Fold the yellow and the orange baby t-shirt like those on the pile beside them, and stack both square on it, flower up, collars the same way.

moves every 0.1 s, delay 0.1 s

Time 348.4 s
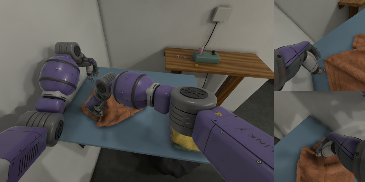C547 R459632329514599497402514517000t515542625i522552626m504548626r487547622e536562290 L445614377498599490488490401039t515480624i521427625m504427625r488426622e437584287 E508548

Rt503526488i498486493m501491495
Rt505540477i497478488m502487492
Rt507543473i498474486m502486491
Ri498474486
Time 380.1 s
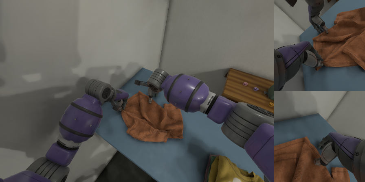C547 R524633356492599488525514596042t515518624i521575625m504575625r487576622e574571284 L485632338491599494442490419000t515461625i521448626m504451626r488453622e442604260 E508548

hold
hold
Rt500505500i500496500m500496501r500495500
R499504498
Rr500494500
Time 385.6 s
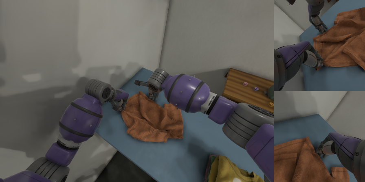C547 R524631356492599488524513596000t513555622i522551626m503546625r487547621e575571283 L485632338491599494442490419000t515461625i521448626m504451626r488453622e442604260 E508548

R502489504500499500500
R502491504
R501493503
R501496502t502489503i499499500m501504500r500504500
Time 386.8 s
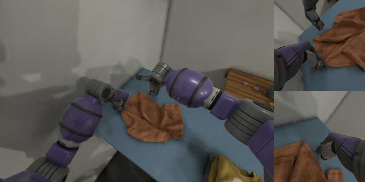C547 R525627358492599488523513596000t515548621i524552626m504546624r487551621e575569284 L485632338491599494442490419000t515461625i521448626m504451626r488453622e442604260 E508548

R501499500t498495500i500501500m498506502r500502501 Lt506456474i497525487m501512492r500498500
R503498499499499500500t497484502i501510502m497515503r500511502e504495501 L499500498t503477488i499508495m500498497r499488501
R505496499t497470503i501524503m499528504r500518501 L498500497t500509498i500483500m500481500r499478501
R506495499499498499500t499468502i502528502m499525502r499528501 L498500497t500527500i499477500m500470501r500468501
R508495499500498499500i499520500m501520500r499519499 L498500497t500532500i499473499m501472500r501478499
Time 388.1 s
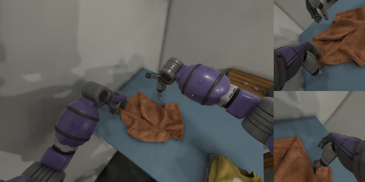C547 R535622355496599485515515598053t514513624i522581626m503581626r488581622e586565282 L483632334491599494442490419053t515488624i521419625m504419625r487419622e440605256 E508548

R515501494499497500500 L498500497t500499500
R516501494t501500500 L498500497
R517501493500498499500 L498500497
R517501493500497499500 L498499497
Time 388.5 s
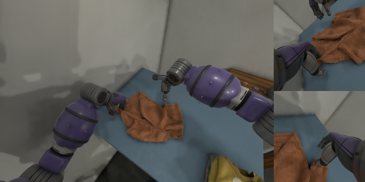C547 R542622353497599484511516598052t515513625i521580625m503581626r488581622e591565279 L482632333491599494442490419052t515487624i521419625m504419625r487419622e439605255 E508548

R516501493499497500500 L498496497
R515502494499497500500e513495493 L499492497
R513502494 L500488498
R512502495500498500500 L500486498
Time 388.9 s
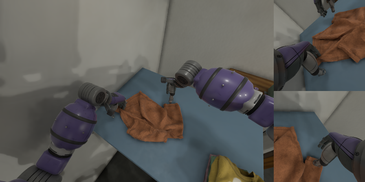C547 R548623350498599483507517598052t515513625i521580625m503581626r488581622e597564275 L482630332491599494442490419052t515487624i521419625m504419625r487419622e438605255 E508548

R509502495499497500500 L501485499499500500500
R508502496 L502485500499500499500
R506504497 L504484501
R505507498500499500500 L504485502499500499500
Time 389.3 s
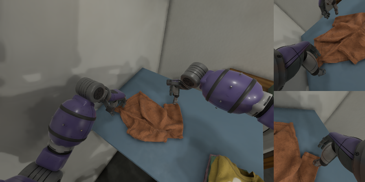C547 R552624348499598483504517598052t515513625i521580625m503581626r488581622e599564273 L482623331492599493442490419052t515487624i521419625m504419625r487419622e439604258 E508548

R504509498 L506486503
R504510498500499500500 L506487504499500499500
R503509499 L506490504499501499500
R502506499 L504493503
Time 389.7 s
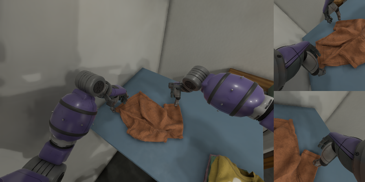C547 R554627347499598482503518598052t515513625i521580625m503581626r488581622e600565272 L484618332493599492441490420052t515487624i521419625m504419625r487419622e441602262 E508548

R500503499 L502497501
hold
hold
hold
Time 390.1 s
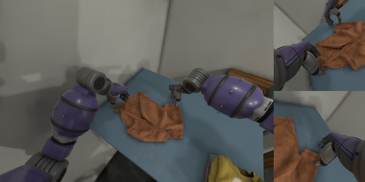C547 R554629347499598483503517598052t515513625i521580625m503581626r488581622e600565272 L485616333493599492441489420052t515487624i521419625m504419625r487419622e441602263 E508548

R500503500
R500505500 L500500500
R500507500
R500507500499499500500
R500508500
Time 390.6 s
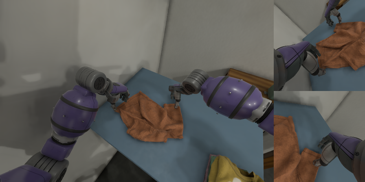C547 R554631347499598482503518598052t515513625i521580625m503581626r488581622e599567272 L485616333493599492441489420052t515487624i521419625m504419625r487419622e441602263 E508548

R500508501499500500500
R500508500
R500506500
Rm501501500
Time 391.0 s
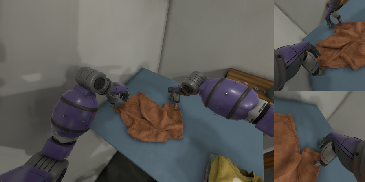C547 R554633347499598482502518598051t515513625i521579625m503580625r488581622e598567272 L485616333493599492441490420052t515487624i521419625m504419625r487419622e441602263 E508548

Ri500502500
hold
Ri500503501
Rt500503500i500498501m500498501r500497500
R500505497t500505500i500496501m500496501r500495500
R500505496t500505500i500495500m500495500r500495500
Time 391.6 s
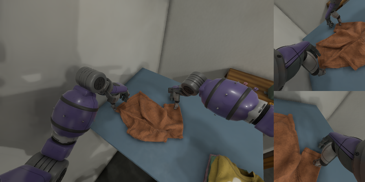C547 R554633348499598483502517598047t515515625i521578626m504578626r488578622e598568272 L485616333493599492441490420052t515487624i521419625m504419625r487419622e441602263 E508548

R500505495499500499500t500505500i500495500m500494500r500494500
R501505494t500504500i500494500m500494500r500494500
R501505494t500504500i500495500m500495500r500494500
R501505494499500500500t500504500i500494500m500494500r500494500
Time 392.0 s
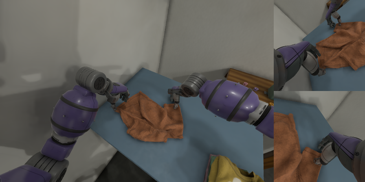C547 R554633346499599483502517599036t515521625i521573626m504571626r488571622e599568271 L485616333493599492441490420052t515487624i521419625m504419625r487419622e441602263 E508548

R500504495t500505500i500494500m500494500r500494500
R500504495500500500500t500505500i500494500m500494500r500494500
R500504495t500505500i500494500m500494500r500494500
R501503495t500505500i500494500m500494500r500494500
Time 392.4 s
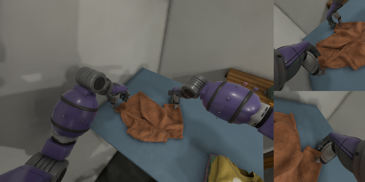C547 R554634345499599485502515599024t515526625i521567626m504564626r488564622e600568270 L485616333493599492441490420052t515487624i521419625m504419625r487419622e441602263 E508548

R501503495t500505500i500494500m500494500r500494499
R501503496500500499500t500505500i500494500m500494500r500494499
R500502496t500506500i500494500m500494500r500494500
R500502495t499506500i500494500m500494500
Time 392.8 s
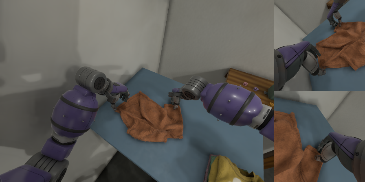C547 R554634344500599485502515599011t516532625i521559626m504556626r488556621e601568269 L485616333493599492441490420052t515487624i521419625m504419625r487419622e441602263 E508548

R500502496500500500500t499506500i500494500m500494500r500495500
R501502497t500506500i500494500m500494500r500495500
R501501497501500500500t500506499i500494499m500494499r500495500
R500501496t500507499i500494499r500495500
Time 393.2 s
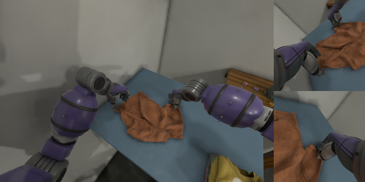C547 R554634343499599486502514599000t515537625i521553626m504550626r488550622e602569268 L485616333493599492441490420052t515487624i521419625m504419625r487419622e441602263 E508548

Rt500508500i500494499
R500501499t501511497m500496498
Rt503528488i499484493m501490495
Rt506545475i497473486m501485491
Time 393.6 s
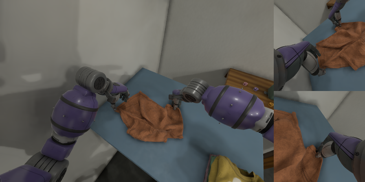C547 R554634342500599486502514599000t515539626i523550626m504549626r488547622e602569267 L485616333493599492441490420052t515487624i521419625m504419625r487419622e441602263 E508548

Rt507549472i495472485m501484491
Ri493475486
hold
R501500500i496473485
R502497500501501500500
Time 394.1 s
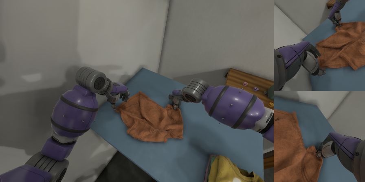C547 R554634342499599486502514599000t514541625i522550626m504549626r488547622e602569267 L485616333493599492441490420052t515487624i521419625m504419625r487419622e441602263 E508548

R503494500
R503491499501501500500
R504489499502501500500
R504488499502501500500e507492498
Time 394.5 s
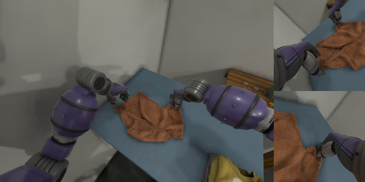C547 R555631342499599487504513599000t514542625i522550626m504549626r488547622e604568266 L485616333493599492441490420052t515487624i521419625m504419625r487419622e441602263 E508548

R504488499502501500500
R504488499502501499500
R504489498
R504491499501501500500
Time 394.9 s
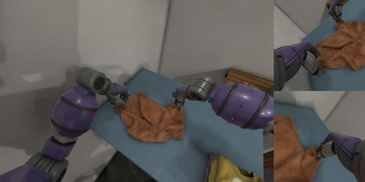C547 R557627341500600490505510599000t514542625i522550626m504549626r488547622e606565265 L485616333493599492441490420052t515487624i521419625m504419625r487419622e441602263 E508548

R502494499
hold
R500499500
hold
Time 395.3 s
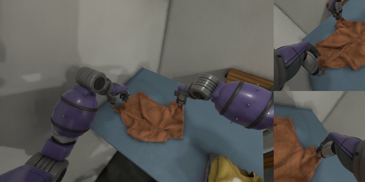C547 R557624341499600491506509599000t514542625i522550626m504549626r488547622e607564265 L485616333493599492441489420052t515487624i521419625m504419625r487419622e441602263 E508548

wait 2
R501500500 L504500503
R501499499501500501500 L509500506500500499500
R502499499 L513500508
R502499499501501501500 L515500509500499499500
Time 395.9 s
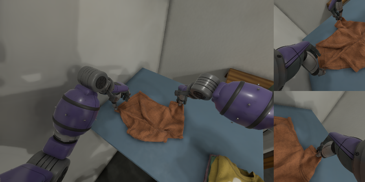C547 R558624341499600492506508599000t514542625i522550626m504549626r488547622e608564264 L488616335494599492441490420052t515487624i521419625m504419625r487419622e443602265 E508548

R503498499501501501500 L517500510
R503498498502500502500 L518500510500500499500e508495512
R504498498502500502500 L520500512500500498500e504493515
R503498498501501502500 L521501512e505493515
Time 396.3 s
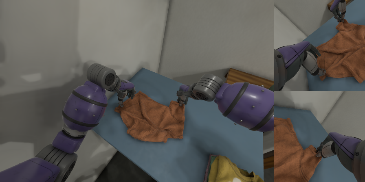C547 R559623340497600494506506600000t514542625i522550626m504549626r488547622e610564262 L495616339495600491441490420052t515487624i521419625m504419625r487419622e447600270 E508548

R503498498501501502500 L522501512500500498500e507492515
R504497498501500502500 L523501513e506490516
R504497497502500502500 L524502514500500498500e505488518
R504498497502500502500 L525503514e505488518
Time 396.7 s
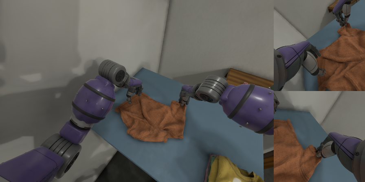C547 R560622339494600495506505600000t514542625i522550626m504549626r488547622e612563260 L504617344497600491441491420052t515487624i521419625m504419625r487419622e450596277 E508548

R504498498502501502500 L525504513500501498500e506488517
R504497499501501502500 L525505512500501498500e507488516
R504497498501500502500 L523507512e506488515
R504498498502500502500 L520508511500500498500e506488513
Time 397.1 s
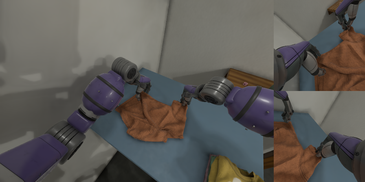C547 R562621339491600498507503600000t514542625i522550626m504549626r488547622e613563257 L515619350499600490440492420052t515487624i521419625m504419625r487419622e452591284 E508548

R503498498502500502500 L518508509e504489511
R502498498501501502500 L514509508e503491509
R502499498501501502500 L511512507501500499500e504496505
R503498498501500502500 L509513505
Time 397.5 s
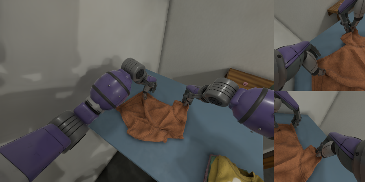C547 R563620338488599500508501600000t514542625i522550626m504549626r488547622e615562255 L522623354501600490440493420052t515487624i521419625m504419625r487419622e454587288 E508548

L507514503501500499500
R502498499501500501500 L505512503
L503507502
hold
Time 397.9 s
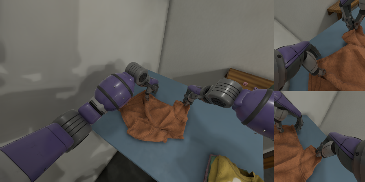C547 R564620337486599501508500600000t514542625i522550626m504549626r488547622e616562254 L524628355502600491440494420052t515487624i521419625m504419625r487419622e457587288 E508548

hold
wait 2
L500501500
L501501500
L504500502
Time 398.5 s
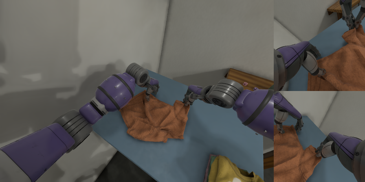C547 R564620337486599501508500600000t514542625i522550626m504549626r488547622e616562254 L525628355502600491440494420052t515487624i521419625m504419625r487419622e457587288 E508548

L508499503
L510500504500499501500
L510500504500498502500
L509500504500498502500
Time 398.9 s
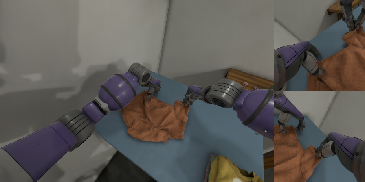C547 R564620337486599501508500600000t514542625i522550626m504549626r488547622e616562254 L528628356501600491440494420052t515487624i521419625m504419625r487419622e461586289 E508548

L508502503500498501500
L506507502500498500500
Rt508546472 L503510502500498500500
L502511501
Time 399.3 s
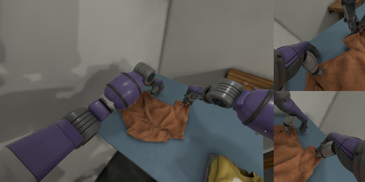C547 R564620337486599501508500600000t514542625i522550626m504549626r488547622e616562254 L531630358500600491443493418052t515487624i521419625m504419625r487419622e464585289 E508548

L501510500
L500509500
L500506500
L500503500
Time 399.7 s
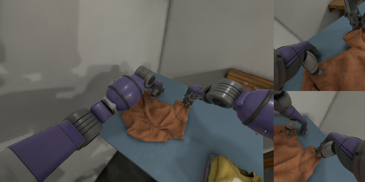C547 R564620337486599501508500600000t514542625i522550626m504549626r488547622e616562254 L531634358500600491443493418052t515487624i521419625m504419625r487419622e465586289 E508548

hold
hold
L499501499t500496500i500505500m500504500r500505500
L498501498t500495500
L498501497i500505500r500505500
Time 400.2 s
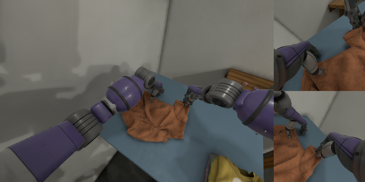C547 R564620337486599501508500600000t514542625i522550626m504549626r488547622e616562254 L531634358500600491443493418046t515484624i521423625m504422625r487422622e465586288 E508548

L498500497t500496500i500504500m500504500r500506500
L498500497500500500500t500497500i500504500m500504500r500506500
L498500498t500497500i500504500r500506500
L499500498t500497500i500504500m500504500r500506500
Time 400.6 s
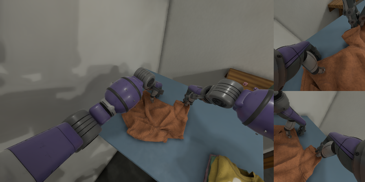C547 R564620337486599501508500600000t514542625i522550626m504549626r488547622e616562254 L530634356500600491443493418038t516480624i521428625m504426624r487429622e463587288 E508548

L499500498t499497500i500504500m500504500r500506500
L498500498501500499500t499497500i500504500r500506500
L498500498t500497500i500504500m500504500r500506500
L498500498t500496500i500504500m500503501r500506499
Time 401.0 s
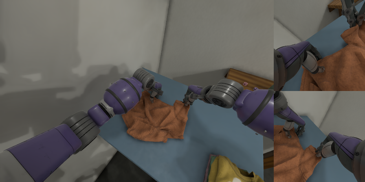C547 R564620337486599501508500600000t514542625i522550626m504549626r488547622e616562254 L529634356501600492443494418030t515477624i521433625m504430625r487437622e462588287 E508548

L499500497t500496500i500504500m500504501r500506499
L499500497t500496500i500504500m500504500r500506500
L498500497t500496500i500504500m500505500r500505500
L498500498t500496500i500504500m500505500r500505500
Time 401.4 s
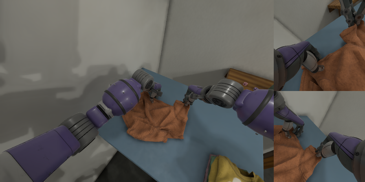C547 R564620337486599501508500600000t514542625i522550626m504549626r488547622e616562254 L529634354501600492443494418020t515472624i521438625m504436625r487444622e461589286 E508548

L498501498t500496500i500504500m500505500r500506500
L499501498t500496500i500504500m500505500r500505500
L499500498t500496500i500504500m500505500r500506500
L499500498t500496500i500505500m500505500
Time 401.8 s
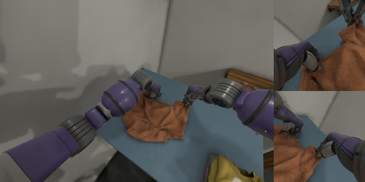C547 R564620337486599501508500600000t514542625i522550626m504549626r488547622e616562254 L528634354501600492443494418010t515468624i521442625m504442625r487450622e460589285 E508548

Lt500496500i500505500m500505500
Lt500495500i500505500m500505500
Lt500495500i500505500m500505500
Lt500495500i500506499m500506500
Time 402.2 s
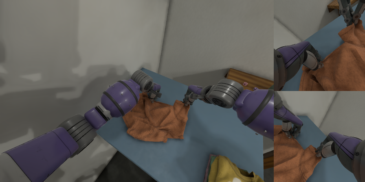C547 R564620337486599501508500600000t514542625i522550626m504549626r488547622e616562254 L528634353501600492443494418002t515464625i521447626m504447626r487453622e460590285 E508548

Lt500494500i500507499m500506500
Lt500493499
L499500500501500500500t501483494i499511496m501506497
L498497500t504466484i497520491m502511493
